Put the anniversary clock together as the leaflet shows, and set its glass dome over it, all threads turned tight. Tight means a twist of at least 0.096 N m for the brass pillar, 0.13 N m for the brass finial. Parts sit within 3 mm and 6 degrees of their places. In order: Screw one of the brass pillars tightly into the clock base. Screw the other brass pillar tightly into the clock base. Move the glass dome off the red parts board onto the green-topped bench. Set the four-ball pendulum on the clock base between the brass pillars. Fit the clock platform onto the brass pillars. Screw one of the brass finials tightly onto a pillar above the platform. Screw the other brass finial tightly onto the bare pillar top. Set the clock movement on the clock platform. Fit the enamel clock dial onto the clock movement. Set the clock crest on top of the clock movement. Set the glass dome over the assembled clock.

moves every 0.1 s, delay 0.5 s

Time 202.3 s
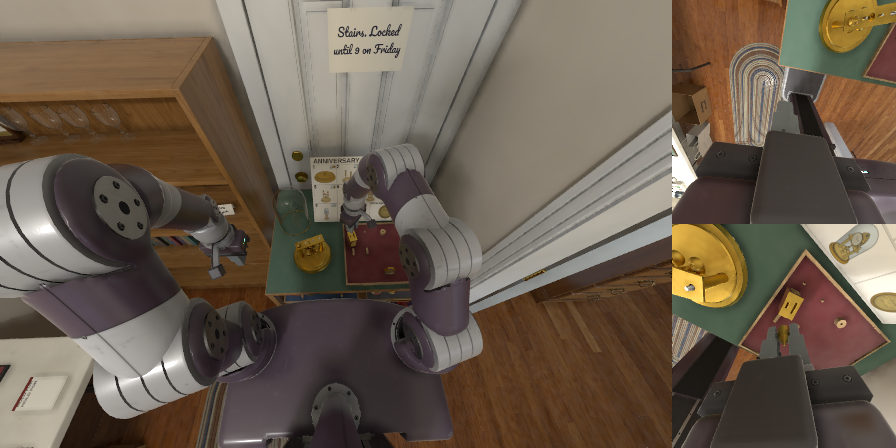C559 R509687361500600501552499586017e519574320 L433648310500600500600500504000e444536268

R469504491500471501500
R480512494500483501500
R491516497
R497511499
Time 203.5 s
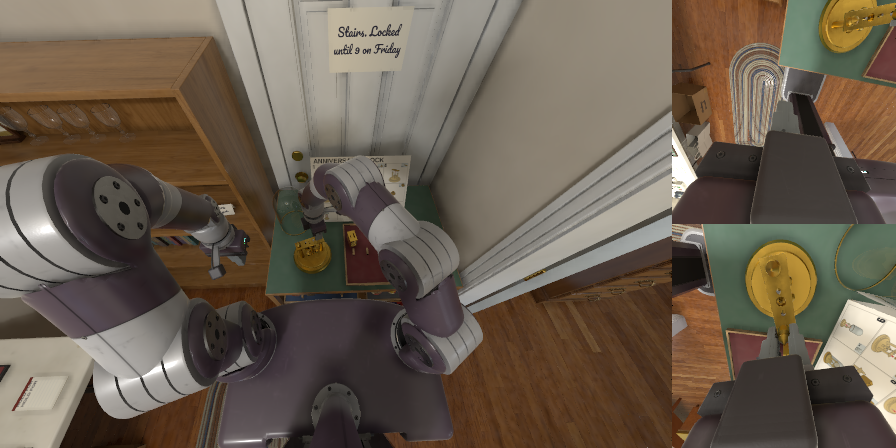C559 R480686353500600500463500593017e504577314 L433648310500600500600500503000e444536268

hold
hold
R498501499
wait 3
R499502499
R500504500
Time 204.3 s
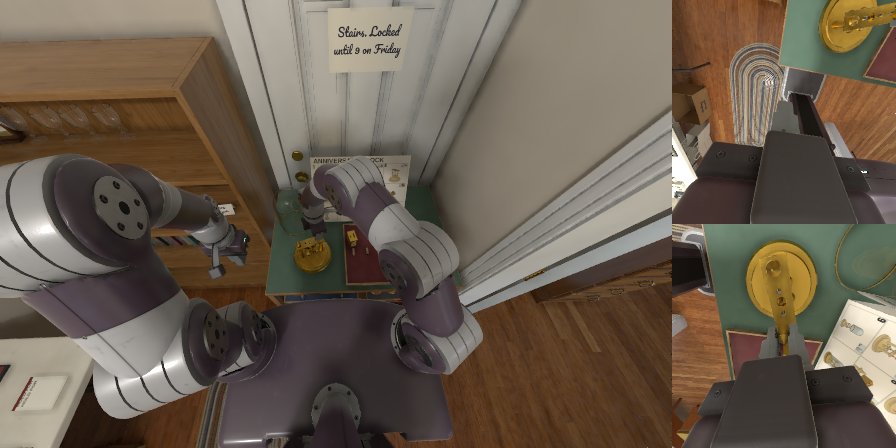C559 R480686353500600500463500593017e504577315 L433648311500600500600500504000e444536269

R501505501
R502505501
R502504500
R501504500
R501505500
R500505500
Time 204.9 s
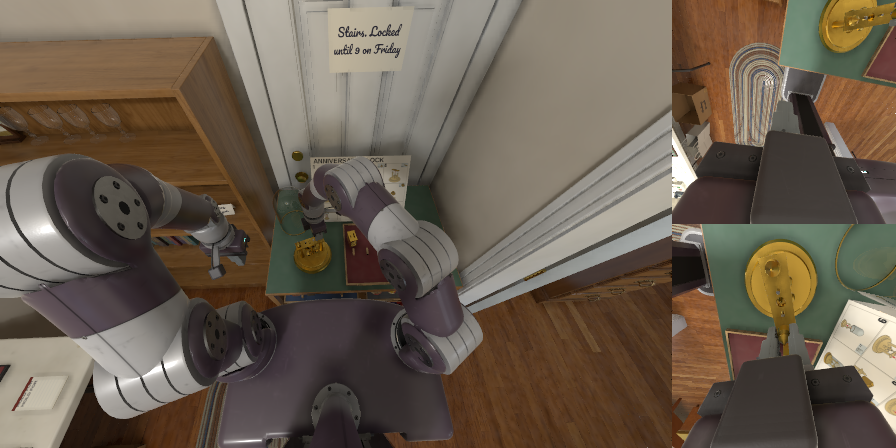C559 R481688353500600500463500593017e504578315 L433648311500600500600500504000e444536269

R499505500
R499506499
R499506499
R499506499
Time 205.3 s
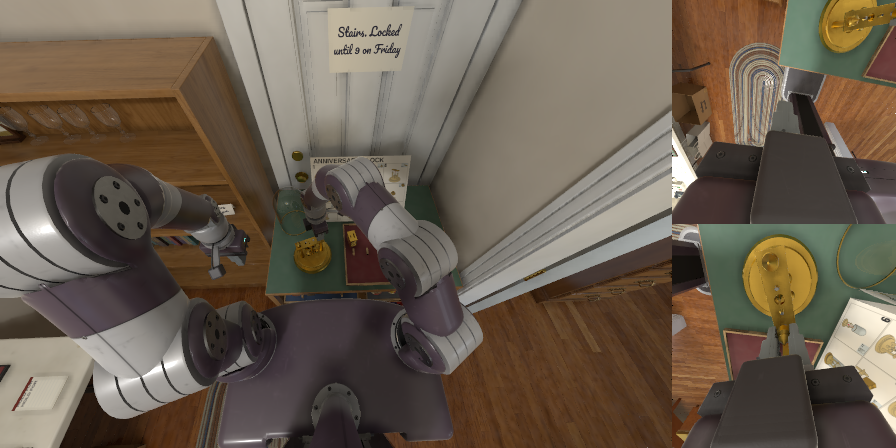C559 R482689353500600500463500593017e505578316 L433648310500600500600500504000e444536268

R499506499
R499507498
R499500499
hold
